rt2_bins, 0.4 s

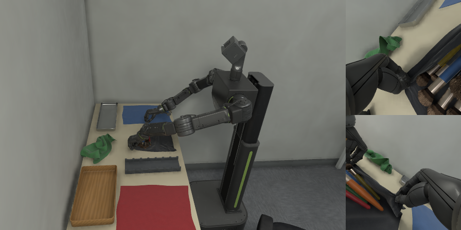R 527 -218 71, 45 20 -87, 88 5 47, 0, tips 14 32 105, 18 42 105, 4 39 105, -11 38 102, -23 40 91. L 620 -19 13, 1 -7 -100, -93 38 -4, 0, tips 12 -32 104, 18 -39 105, 7 -41 105, -11 -38 102, -24 -40 92. Base. Camera 636 1297 1069, -16 -84 -52, -99 14 7

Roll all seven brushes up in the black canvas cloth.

0 128 128 128 128 128 128 253 128 128 128 128 128 128 128 128 128 128 128 128 128 128 128 124 131 139 124 122 136 255 128 128 128 128 128 128 128 128 128 128 128 128 128 128 128 128 128 128
